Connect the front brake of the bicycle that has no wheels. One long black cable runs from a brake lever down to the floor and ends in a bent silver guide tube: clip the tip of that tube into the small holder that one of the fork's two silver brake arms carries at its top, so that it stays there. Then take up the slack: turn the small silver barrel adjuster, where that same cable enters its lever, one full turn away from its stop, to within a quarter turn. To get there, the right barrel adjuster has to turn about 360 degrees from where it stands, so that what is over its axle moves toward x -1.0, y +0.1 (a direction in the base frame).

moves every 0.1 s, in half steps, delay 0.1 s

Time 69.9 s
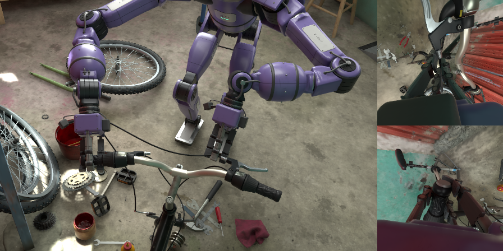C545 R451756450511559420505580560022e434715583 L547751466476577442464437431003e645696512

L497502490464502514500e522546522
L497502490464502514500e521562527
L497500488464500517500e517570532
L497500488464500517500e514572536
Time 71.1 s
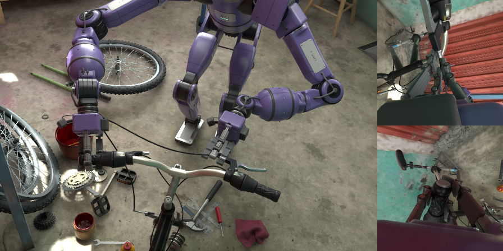C545 R449755450511559420505580559022e434714583 L546751466454505412495400497005e656741543

L498492489472492512500e413622628
L501494490479492508500e411590604
L497486488481492507500e395576597
L496478486480492509500e355576609
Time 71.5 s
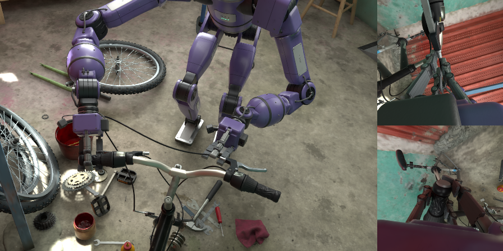C545 R450755450511559420505580559022e434714583 L546751465453486413503401514005e643764569

L500488488482490506500e319564619
L508478482483488503500e287542603
L509472476483488503500e262512576
L506486487485488502500e251478562
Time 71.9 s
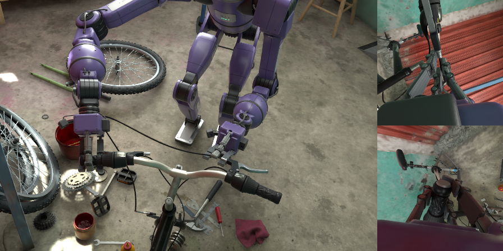C545 R450755449510558420506580559022e434715583 L547749463454476415509403523006e612776592

L494506510489490502500e282458552
L487508513490490503500
L490498499489492504500
L498494489486494504500e476492486
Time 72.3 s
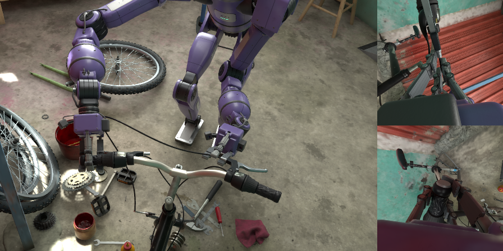C545 R450756450511558419505581559021e434715583 L546751466455469416511405529006e575772602

L498492489477494509500e475494478
L495492491469494514500e470492464
L494490490465494516500e474492453
L496490489465494516500e484494445
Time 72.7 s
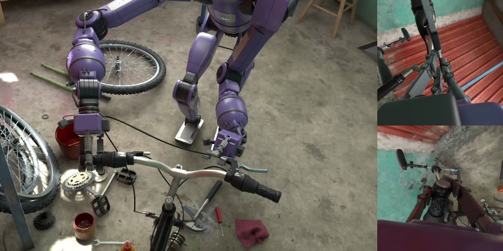C545 R450755450511558419504581559021e434715583 L547751465457455422518411542006e573771598

L497490490465496516500
L497490490465496516500
L497488490465494516500
L497488490467494515500
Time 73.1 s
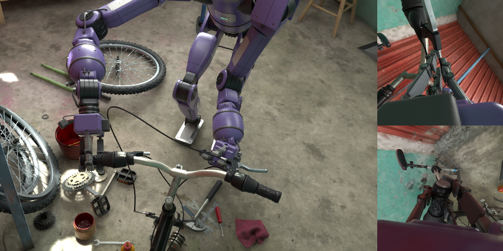C545 R450755450511558419505581559021e434715583 L547751465465429439530430564006e572770585

L498488492470494513500
L498488492472494512500
L498486492477494509500
L498486492484494505520
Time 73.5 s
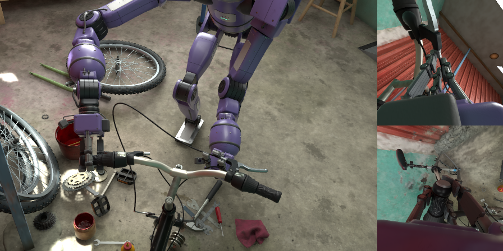C545 R450755450511558419505581559021e434715583 L547751465473415455538448577007e573768570

hold
L499488494496492500500
hold
hold
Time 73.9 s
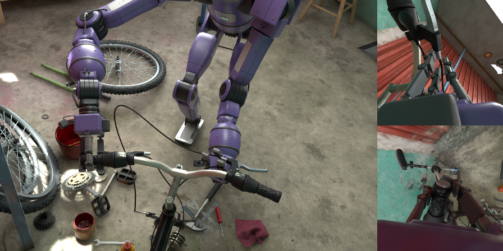C545 R451755450511558419505581559021e434715583 L546750465475412460538453580020e573766564

hold
hold
hold
hold
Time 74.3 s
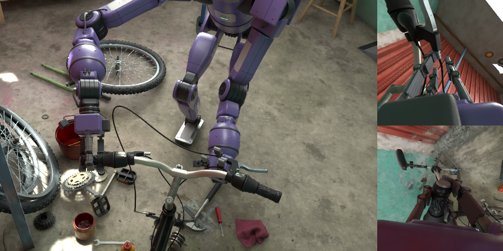C545 R451755450511558419505581559021e434715583 L546750464476412459536453580026e572766564

L498498497503500498500
L498498497509500495500
L499498498517500493500
L500500500522500489500e489512560
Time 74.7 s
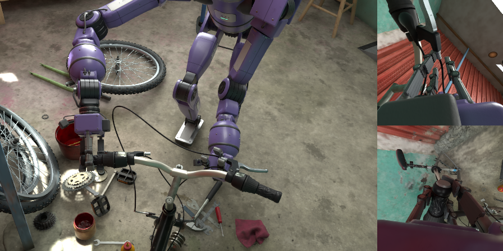C545 R451755450511558419505581559021e434715583 L546750464474415455534448578026e572767567

L498502501527500486500
L500504500530498484500
L502504499533498485500e512514572
L502504499533498485500e529516564
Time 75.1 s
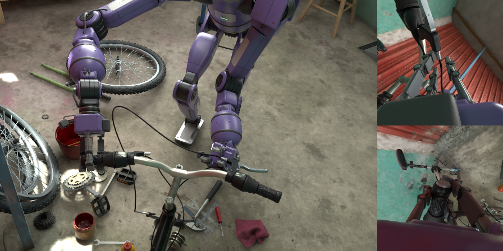C545 R451755450511558419505581559021e434715583 L546750464467427440528432567026e571770581

L501502502530498484500e542518559
L501502502530498484500e553518550
L500504500533498485500
L500504500533498485500
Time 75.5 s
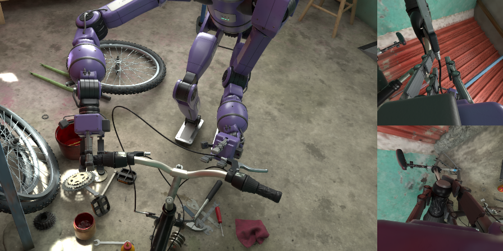C545 R451755450511558419505581559021e434715583 L546750464460451423517413547027e579773594

L502502499533498485500
L503500498531498486500
L503500501527498486500
L503502501527500486500e677480414
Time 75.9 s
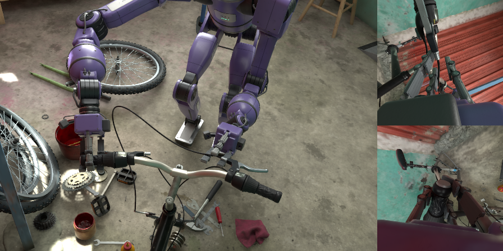C545 R451755450511558419505581559021e434715583 L546750464458475413506403525027e601777596

L501508502522500489500e626472426
L501508502e556482465
L501504502e515496491
L503502501502500499472e504500500
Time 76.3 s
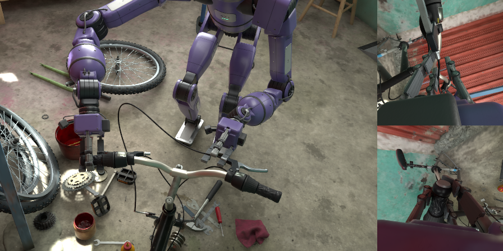C545 R450756450511558419505581559021e434715583 L546750464457488411501401514027e626773583

Le503500501
hold
L500502500
hold
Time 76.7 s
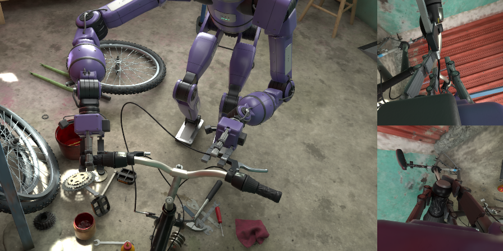C545 R451755450511558420505581559021e434715583 L546750464457488410500401513021e627773583

hold
L503496501499502503500
hold
hold
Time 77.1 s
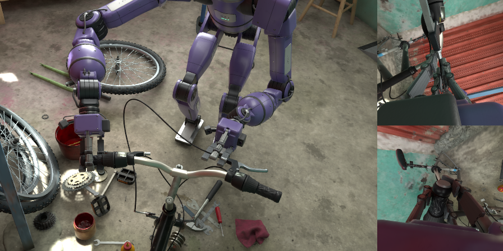C545 R451756449511558420505581559021e434715583 L546751464457488410501401513005e626773583

hold
hold
L502492499486500504500
L503490498475502508500
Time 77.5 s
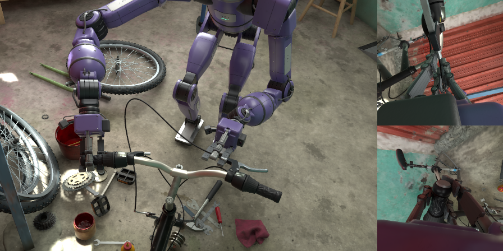C545 R451756449511558420505581559021e434715583 L546751464457487411502401513005e626773583

L502492496471502510500
L502494496469500511500e323494551
L499496498468500512500
L500496500468498512500
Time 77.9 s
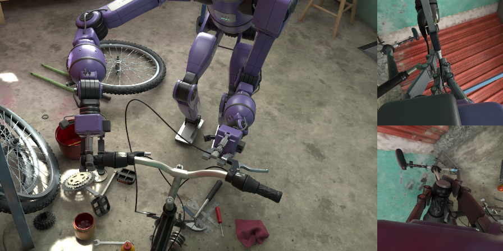C545 R451756450511558420505580559021e434715583 L546751464458464417513407534005e593776598

L500496500468498512500e429484470
L500496500467500510500
L502496499465498511500
L502498499465498511500
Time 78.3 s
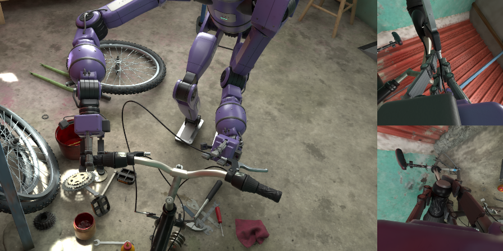C545 R451756450511558420505580559021e434715583 L546750464462441429525420554005e577772592

L502498499467498510500
L501498497467496510500
L501498497467496510500
L501498497471494510500
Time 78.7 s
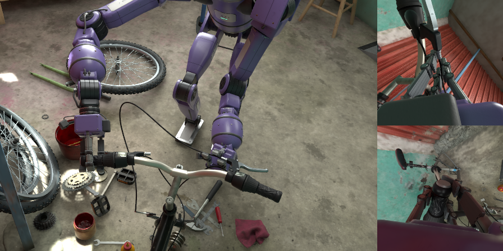C545 R451756450511558420505580559021e434715583 L546750464470421446534438571006e575770579

L501498497476494507500
L501500497481494504500
L501500497488492500522
hold
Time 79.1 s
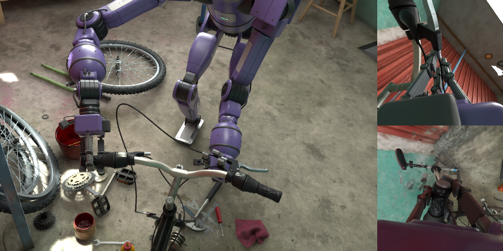C545 R451756450511558420505580559021e434715583 L546749464475412459540452578006e575767565

hold
hold
hold
hold
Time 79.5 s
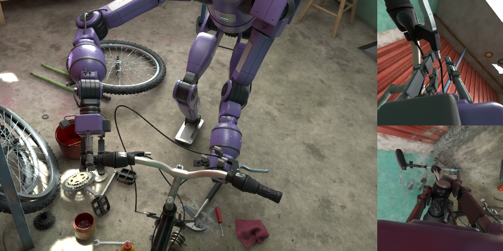C545 R451756450511559420505580559021e434715583 L547750464475412459536452580026e575767564

hold
L499498498498500501500
hold
hold
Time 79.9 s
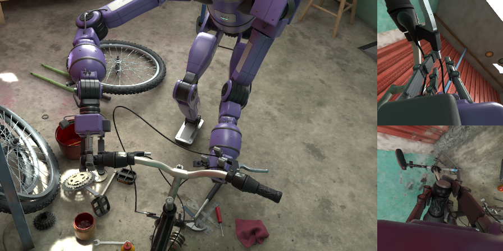C545 R451756450511558420505580559021e434715583 L546750464476412459536453581026e575767564

L501504502
L503512505500500500503
L506526510e499500498
L509538515501500502504
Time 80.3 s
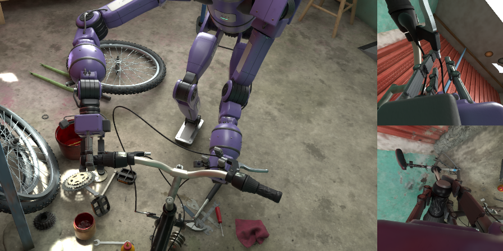C545 R451756450511558420505580559021e434715583 L547751465475412460536453581027e576767564

L512540523504500500500
R500498500501498502531 L517536532509500495500
L522530541518500492500
L526524547525498487503
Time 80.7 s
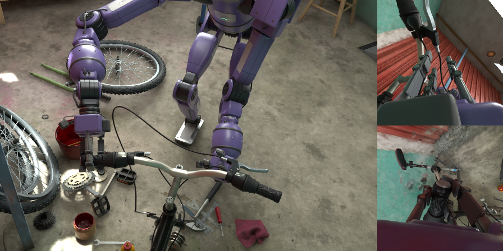C545 R451756450511558420505580559021e434715583 L550759471474415455534448578033e577769568

L529520553529498485500
L528516551530498487500
L518508531518498492500e533510576
L506502510e554512524
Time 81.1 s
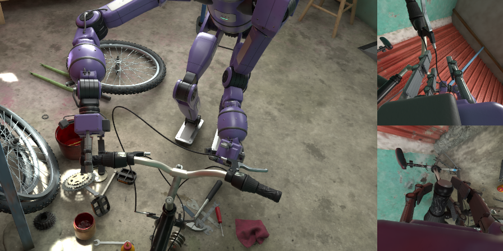C545 R451755450511559420504580559058e434715583 L556763481467429438527429565036e579773595

Le561512497
Le558510491
R500500500 Le557508490
Le558506489
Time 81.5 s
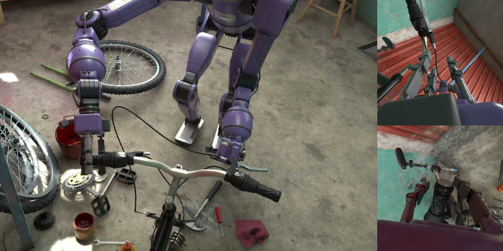C545 R451756450511559420504580560062e434715583 L556763482466430437527429565036e591776597

R499498503 L505502509506500499500e555502507
R500492512 L516510530518500492500e551498558
R498482524 L526514547527500486503
R495470543 L528516551529498485500e554486596
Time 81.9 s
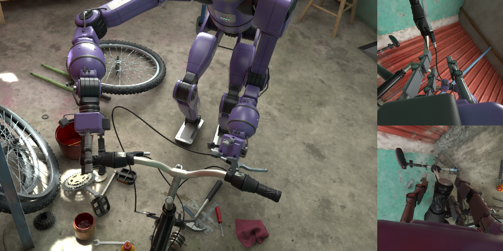C545 R451754451511559420504580560064e433714584 L558765486464437431524422558035e603776602

R490460554 L524514544525498487500e556482576
R492456561 L517510532518500492500
R494454561 L510506517509500495500
R493458560e472444554 L503502505503500498500
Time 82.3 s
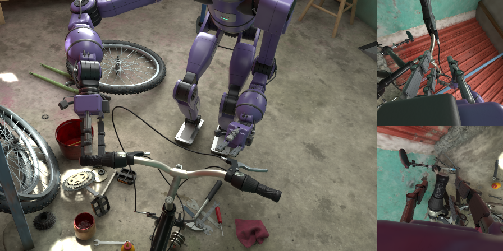C545 R449745463511559420504580559064e427708594 L563768494460453421517412544038e613773619

R494462552e476442547
R495472535e484454532 L500500500
R498486520e491470517
R500496507
